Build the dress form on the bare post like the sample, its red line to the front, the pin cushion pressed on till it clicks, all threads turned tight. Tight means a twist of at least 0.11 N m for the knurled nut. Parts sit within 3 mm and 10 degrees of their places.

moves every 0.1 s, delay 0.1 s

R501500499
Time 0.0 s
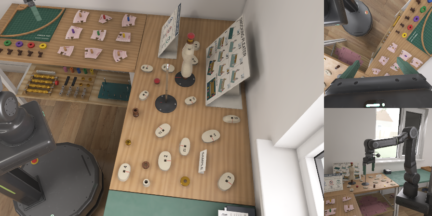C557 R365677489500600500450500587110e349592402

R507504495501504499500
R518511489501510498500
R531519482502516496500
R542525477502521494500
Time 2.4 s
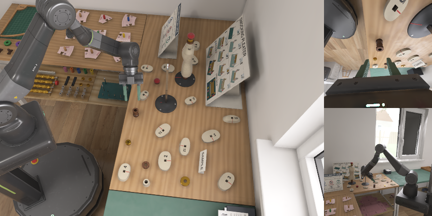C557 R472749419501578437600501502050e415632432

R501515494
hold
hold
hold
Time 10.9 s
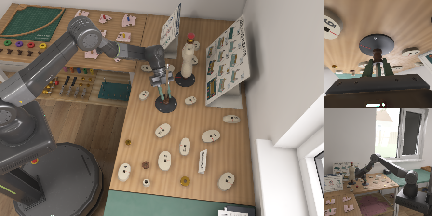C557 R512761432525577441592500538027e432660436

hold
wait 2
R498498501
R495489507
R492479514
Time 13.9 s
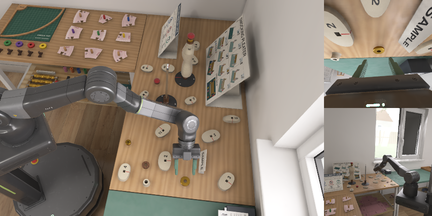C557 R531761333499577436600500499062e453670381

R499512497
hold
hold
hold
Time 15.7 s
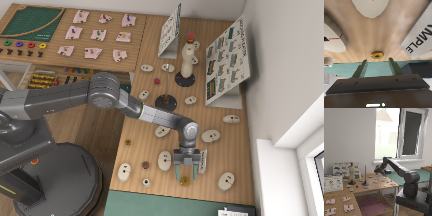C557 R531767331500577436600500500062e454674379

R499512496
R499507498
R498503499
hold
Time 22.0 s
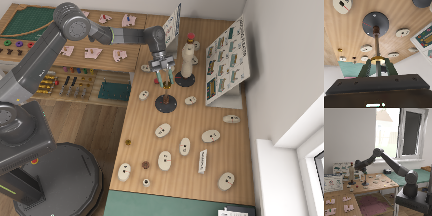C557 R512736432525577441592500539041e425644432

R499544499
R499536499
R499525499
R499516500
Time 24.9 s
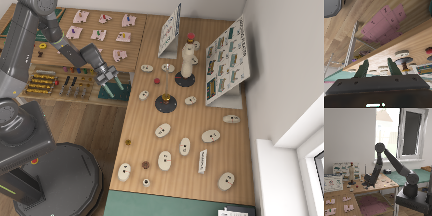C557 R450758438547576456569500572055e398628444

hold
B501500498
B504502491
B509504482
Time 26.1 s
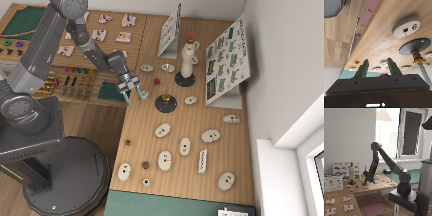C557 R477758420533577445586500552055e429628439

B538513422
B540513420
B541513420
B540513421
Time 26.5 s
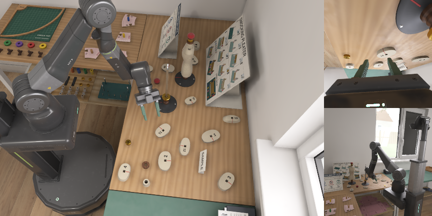C557 R497758398520577439595500530055e455628428

B539513422
B537512425
B535511429
B533511434
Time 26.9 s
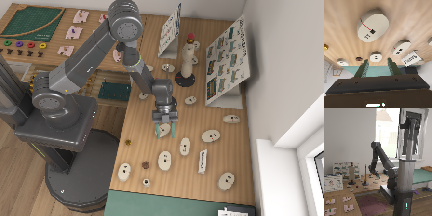C557 R512758372504577436600500507055e478628411

B530511440
B527510447
B523508454
B518506462
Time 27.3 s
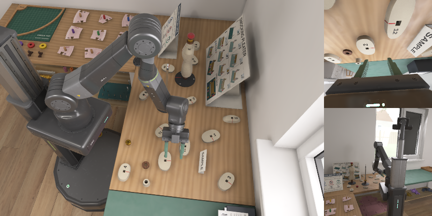C557 R519758349492577436599500488055e492628394

B513505472
B509504481
B505502490
hold
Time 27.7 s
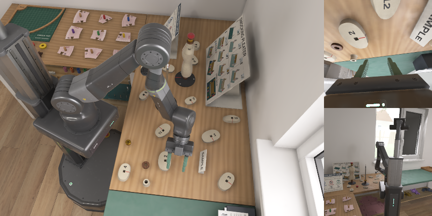C557 R520758338487577437598500479055e498628385

hold
hold
hold
hold
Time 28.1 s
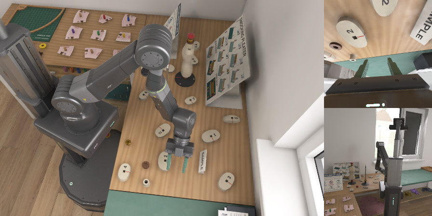C557 R520758337486577437598500478055e498628384

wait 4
R508499509500497500500
R519499520500494500540
R529497530498489500540
R535496536497485500540
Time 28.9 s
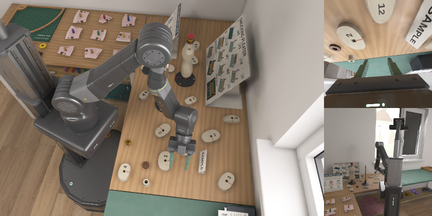C557 R525757341489577437599500483055e499628388

R540496541496483500540
R543498544497482500540
R542505546499482500526
R539512546502484500500
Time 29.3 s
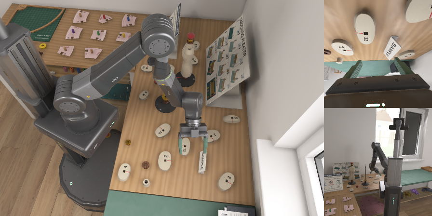C557 R542756359505573432600500507103e501631401

R536513544504485500500
R532510542504487500500
R526506534503489500500
R520506525502492500500
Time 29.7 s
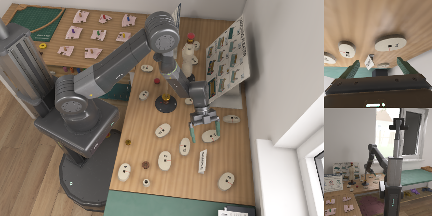C557 R559761378519576437596500530110e504637412

R512510512501496500500
R505514502500498500500
R501509498
hold
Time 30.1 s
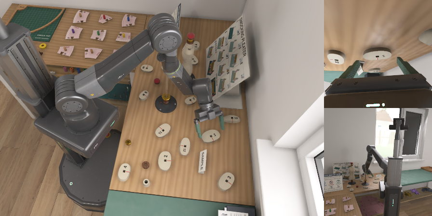C557 R565766385524576440593500537110e506642415

hold
hold
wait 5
R499506498
R500512496
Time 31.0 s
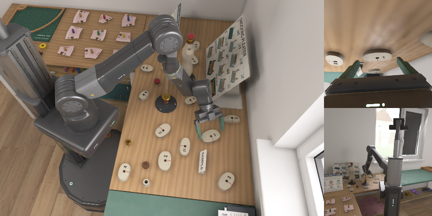C557 R565767385524576440593500537110e507643415

R500512496500501500500
R500507498
R499503499
hold
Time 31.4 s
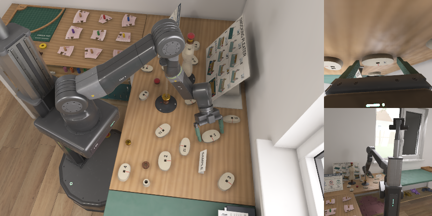C557 R566772383523576440593500536110e509647415

hold
R499499499500500500468
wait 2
R499499500
hold
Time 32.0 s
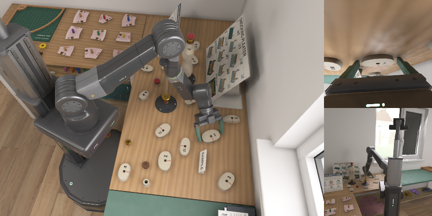C557 R566772383523576440593500536105e509647414

hold
hold
hold
R499485500500499500500
R499469502501497500500
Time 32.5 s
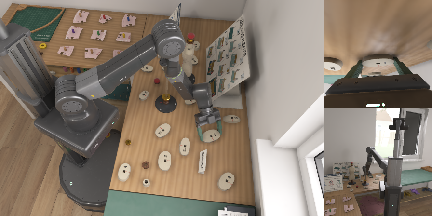C557 R566772383523576440593500537090e509647415

R497456508504489501500
R495450515506480503500
R493451520507473505500
R492456523507469506500
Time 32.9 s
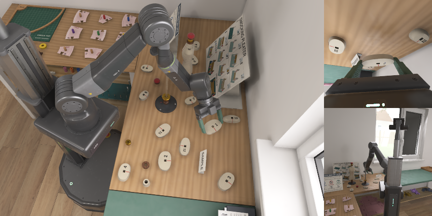C557 R565752388533581451583500556090e499631412

R490461523506468506500
R489466522504469506500
R489471519503471505500
R489474516502474504500
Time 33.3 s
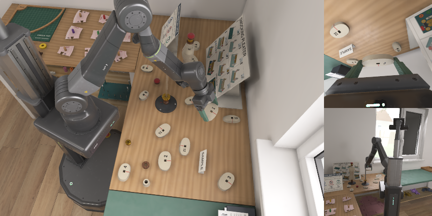C557 R561736398543587476548500588090e483614408

R489477514501476503500
R488478513500477502500
R488479512500478502500
R487480511500478501500
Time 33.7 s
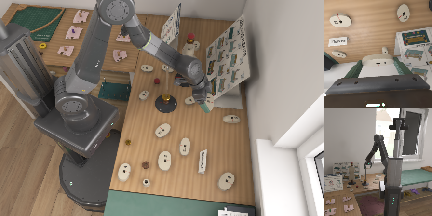C557 R556726404545589494514500599090e471606407

R486480511500477501500
R485480510499477500500
R485480511500476499500
R484479511500475499500
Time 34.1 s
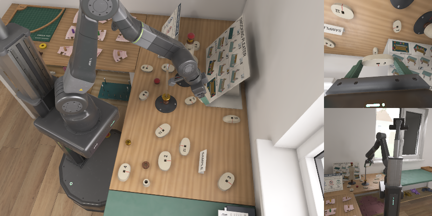C557 R551718409545589509480500598090e461600404

R483478512501473499500
R481478512501471498500
R480478512502469497500
R479478513503467498500
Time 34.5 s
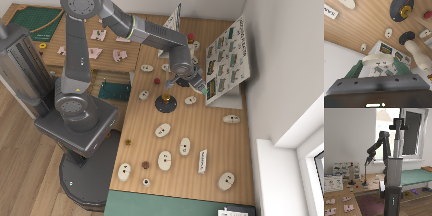C557 R543708415540588528442501581090e451596400

R479478513503466498500
R478479512503465498500
R478481511504465498500
R479484511504465499500
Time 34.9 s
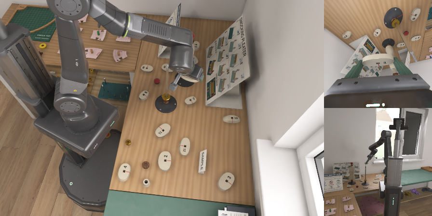C557 R534699421523585548409500542090e445594396

R480486511504465500500
R480488510504465500500
R480489509504465501500
R481491508503465501500
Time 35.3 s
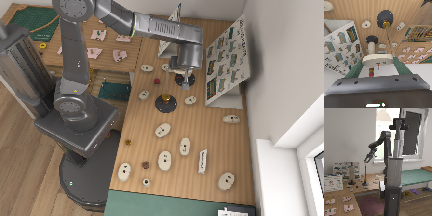C557 R526693426495581558400501491090e448595396

R482494508503465501500
R483495507503465502500
R484497507502466502500
R485500506501466501500
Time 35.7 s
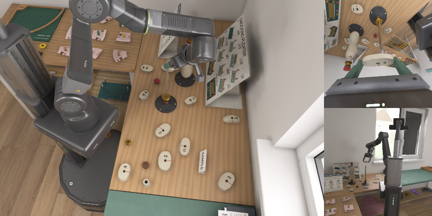C557 R518690429464578550419500441090e457598399

R485502506501465501500
R487504505501466501500
R489505504500469501500
R491505503500473501500
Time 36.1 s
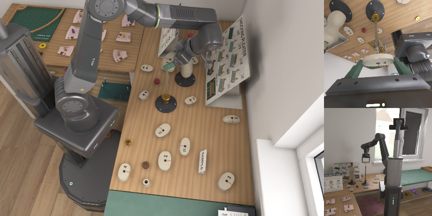C557 R513692432442577526459500409090e464602406

R493503502500479500500
R495502501500485500500
R497501500500492500500
hold
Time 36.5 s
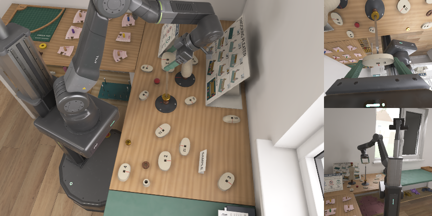C557 R511693433436577508487500401090e467604412

hold
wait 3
R498500499
hold
hold
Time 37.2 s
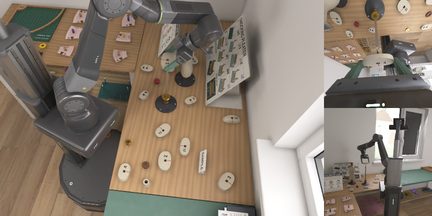C557 R510693433436577508487500401090e467604413

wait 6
R499499499500503500500
R500500499500505500500
R500502499501504500500
R499504499501503500500
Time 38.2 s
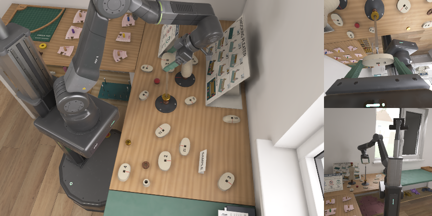C557 R511694433437577511483500402090e467604412

R499508499
R499511499
R499514499
R499515499
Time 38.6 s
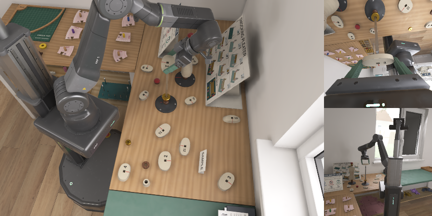C557 R511698433437576513481500402090e468605412

R499515499
R499516500
R499523500
R498531499
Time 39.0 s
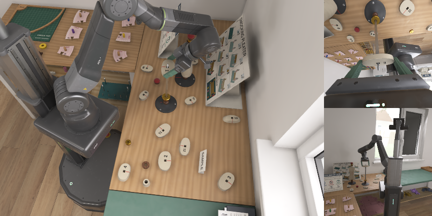C557 R511705433437576513481500402090e471607413

R498540499
R498546500
R498549500
R498549500
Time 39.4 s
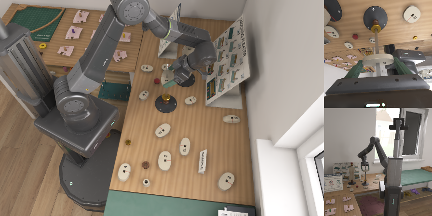C557 R511724433437576513481500402090e479613416

R498548499
R498547499
R498542500
R498535500
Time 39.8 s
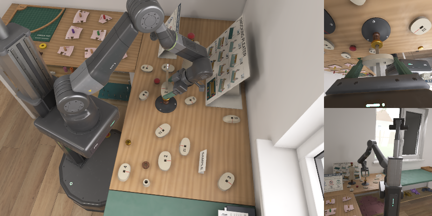C557 R511745433437576513481500402090e491624420

R498525500
R498516499
R498507499
hold
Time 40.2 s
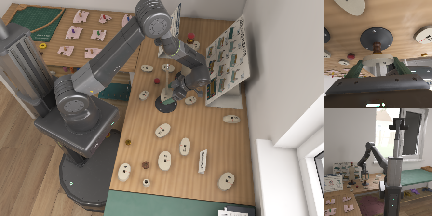C557 R511755433437577513481501402090e496631422

hold
R499499500
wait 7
R499499500500500500514
hold
hold
hold
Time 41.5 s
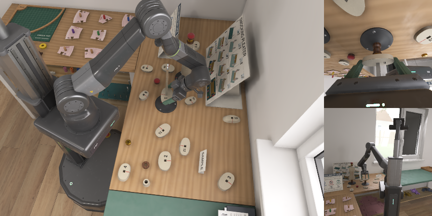C557 R511755433437576513481500402090e497632422

hold
hold
R501497499
R507489497
R512483496499502499500
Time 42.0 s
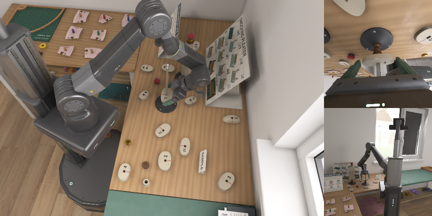C557 R511755433437576513481500402104e497632422

R512486494499507497500
R508493492499512494500
R506497488497519492500
R506500484495525490500
